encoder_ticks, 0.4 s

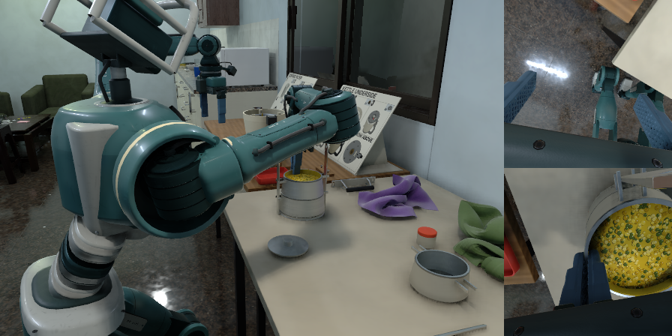R joints 103 5 -98 72 -74 81 -99, 496 58 107, 3 12 -99, -24 -96 -12, 3. L joints -14 126 33 111 127 -90 36, 366 312 234, 0 0 -100, 0 -100 0, 110. Torso joints 255. Base. Camera -135 -745 455, 49 81 -32, 85 -52 -1
3223,2100,938,2872,1200,2970,920,3,1884,3478,2421,3310,3496,1024,2457,110,255,0,0,2048

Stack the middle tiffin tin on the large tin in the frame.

3222,2102,937,2877,1200,2968,922,17,1884,3478,2421,3310,3496,1024,2457,110,255,0,0,2048
